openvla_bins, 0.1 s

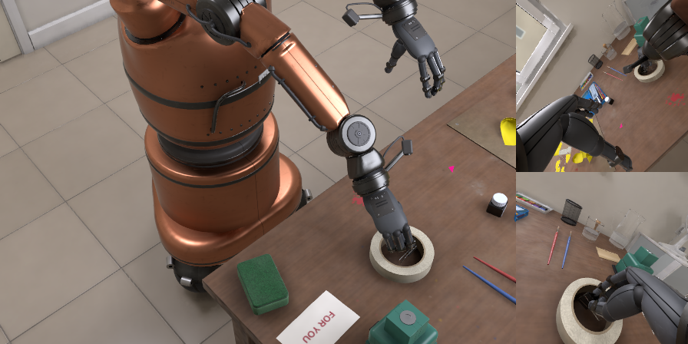R 262 125 1038, 40 67 63, 15 63 -76, 3, tips 12 29 104, 17 49 105, 3 40 104, -10 40 103. L 284 -173 1093, 5 68 73, -65 -53 54, 81, tips 13 10 103, 18 -89 104, 3 -89 105, -11 -90 102. Camera 896, -5 -68 -73

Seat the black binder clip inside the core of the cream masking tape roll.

128 130 129 130 128 128 0 128 128 128 128 128 128 128 128 128 128 128 128 128 128 128 128 128 128 255 128 128 128 128 128 128 128 128 128 128 128 128
